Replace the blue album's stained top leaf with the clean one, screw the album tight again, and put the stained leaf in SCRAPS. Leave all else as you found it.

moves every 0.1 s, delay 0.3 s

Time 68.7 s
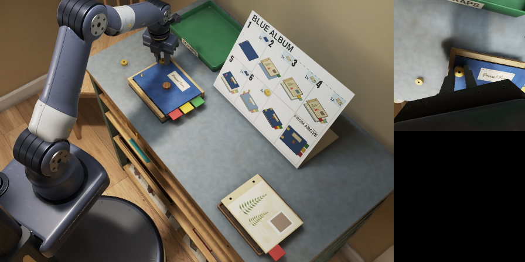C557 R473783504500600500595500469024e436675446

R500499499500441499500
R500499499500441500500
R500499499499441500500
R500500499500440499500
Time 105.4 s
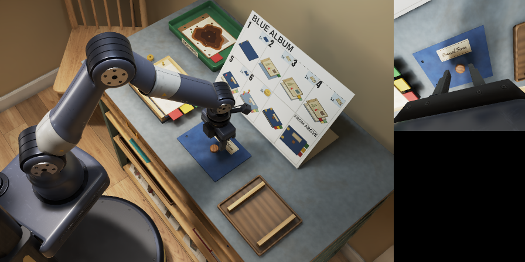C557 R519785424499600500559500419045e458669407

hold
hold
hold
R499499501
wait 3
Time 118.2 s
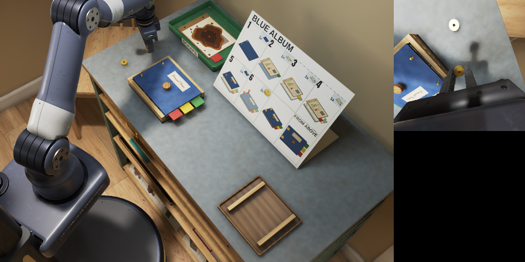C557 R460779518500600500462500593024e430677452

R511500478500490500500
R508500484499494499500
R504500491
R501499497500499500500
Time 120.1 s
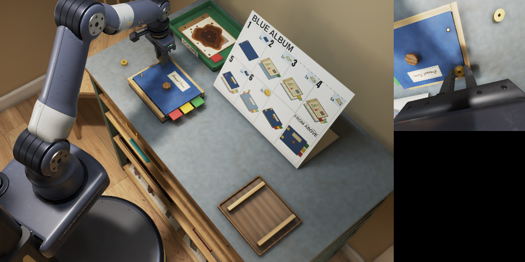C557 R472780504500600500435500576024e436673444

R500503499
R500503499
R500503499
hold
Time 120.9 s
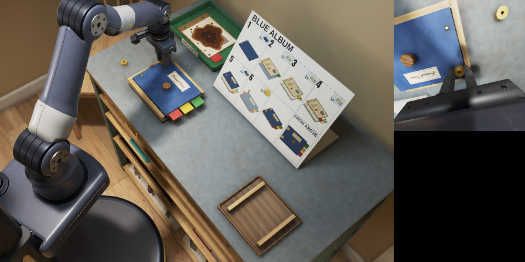C557 R473782504500600500435500576024e436675446

R499500499501559500500
R499500499501559500500
R499500499501560501500
R500500499501560501500
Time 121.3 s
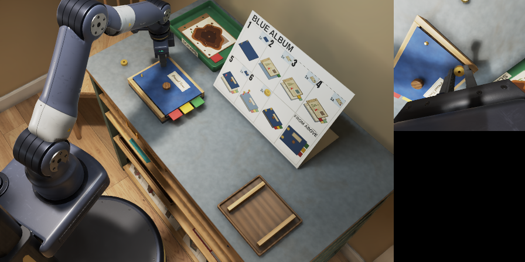C557 R473782504500600500499500600024e436675446

R500500499501559501500
R500500500500560500500
R500500500500560500500
R500500500501559500500
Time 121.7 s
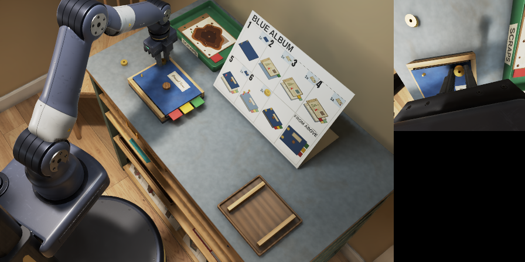C557 R473782504500600500577500564024e436675446

R500500500501560500500
R500500500501560501500
R500500500501560501500
R500500499501559500500
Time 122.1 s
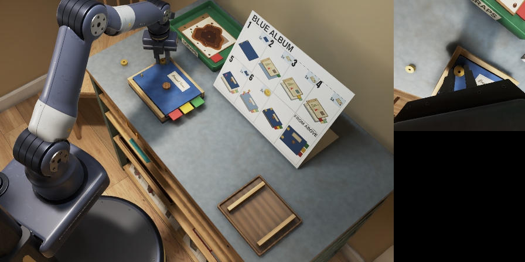C557 R473782504500600499598500480024e436675446

R500500499501559500500
R500500499501559500500
R500500499501560501500
R500500499501560501500
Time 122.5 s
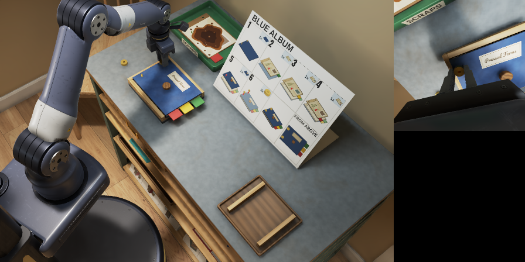C557 R472782504500600499546499411024e436675446

R500500499501560500500
R500500499501560500500
R500500499501559500500
R500500498501559500500
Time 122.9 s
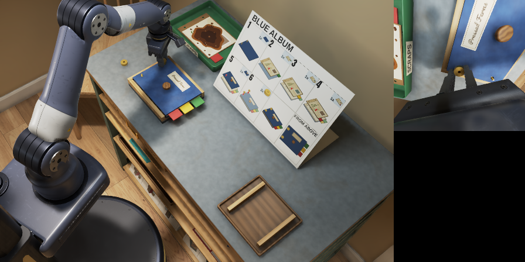C557 R472783505500600500459499409024e436675446

R500500498500556500510
R500500498500535500508
R500500499500512500500
hold
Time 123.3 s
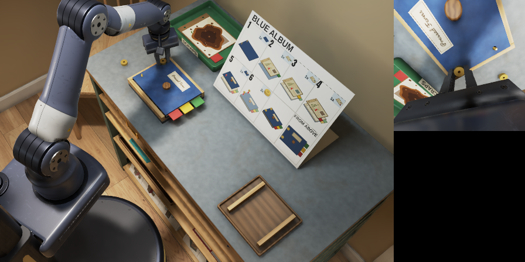C557 R473783505500600500404500474024e436675446

hold
hold
R500499499500475500500
R500498499500451500500
R500498499500441499500
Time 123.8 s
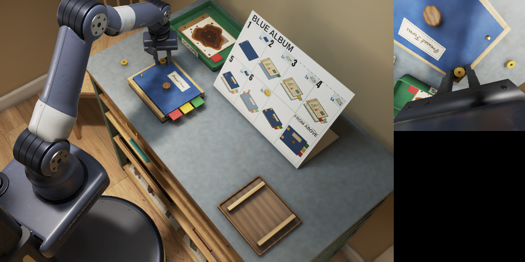C557 R473783504500600500400500494032e436675446

R500499499500441499500
R499499499500440500500
R500499499500440500500
R500499499500440500500
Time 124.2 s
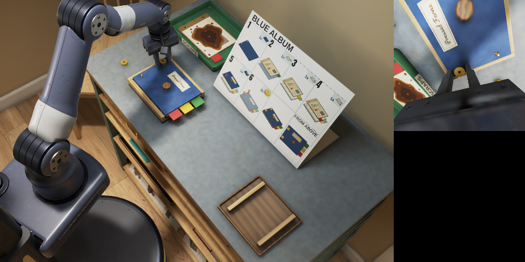C557 R473782504500600500420500440032e436675446

R500500499500441500500
R500500499500440499500
R500499499500440499500
R499499499499441500500
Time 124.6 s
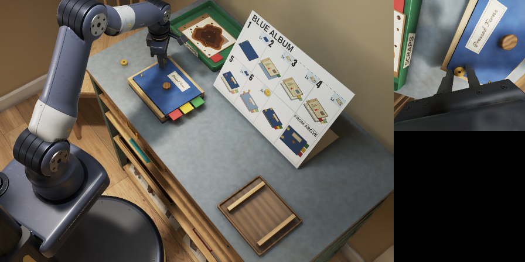C557 R473782504500600500496500400032e436675446

R500499499499441500500
R500499499500441499500
R500499499500441499500
R500499499500441500500
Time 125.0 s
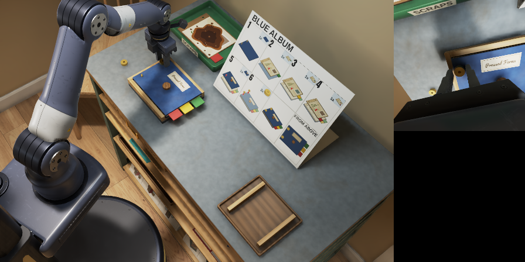C557 R473782504500600500576500435032e436675446

R500500499500440500500
R500500499500440500500
R499499499500441499500
R500499499500441499500
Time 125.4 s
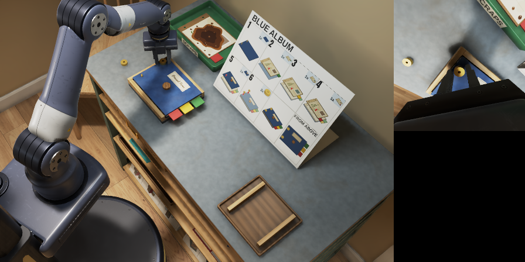C557 R473782504500600500598500517032e436675446

R500499499500441499500
R500499499500441500500
R500499499500440500500
R500500499500441499500
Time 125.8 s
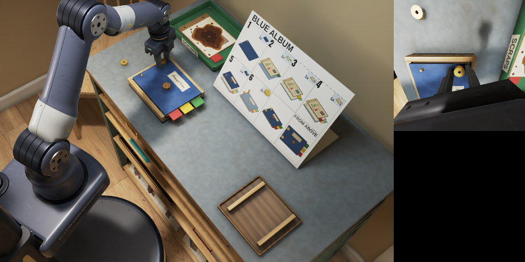C557 R473782504500600500548500588032e436675446

R500500499500445499481
R499499499500466500500
R500499499500488500500
R500499499
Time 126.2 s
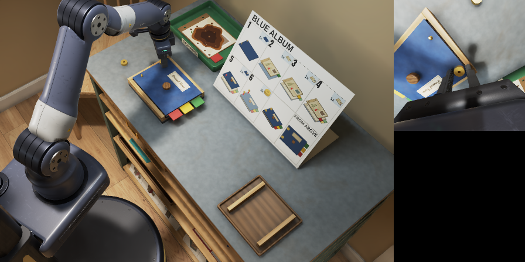C557 R473783504500600500461500592032e436675446

R500499499500504500500
R500499499500525500500
R500499499500547500500
R500499499500558500500
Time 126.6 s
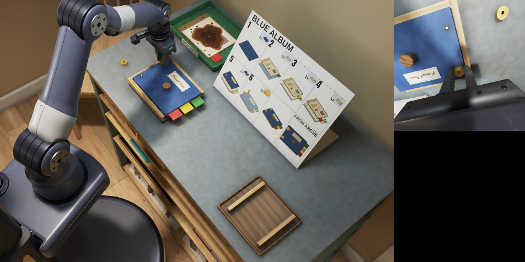C557 R473783504500600500435500576024e436675446

R500499499501560500500
R500499499501559500500
R500499499501560501500
R500499499501559501500
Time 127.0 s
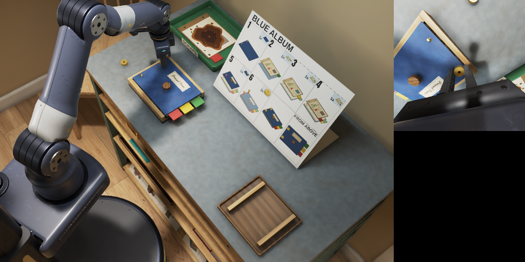C557 R473783504500600500489500599024e436675446

R500499499501559500500
R499499499500559500500
R499499499501560500500
R500499499501560500500
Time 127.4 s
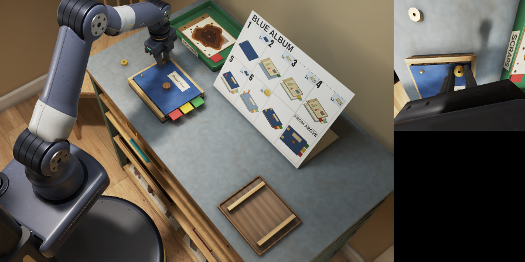C557 R473783504500600500570500572024e436675446

R500499499501560501500
R500499499501559501500
R500499499500560501500
R500499499500560501500
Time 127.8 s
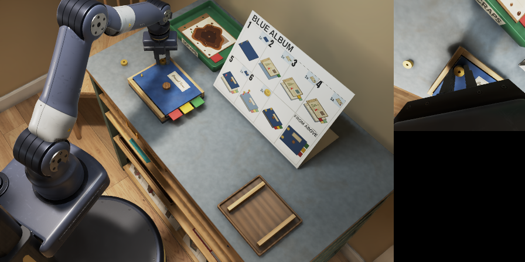C557 R473783504500600500600500491024e436675446

R500499499501559501500
R500499499501560500500
R500499499501560500500
R500499499501560500500
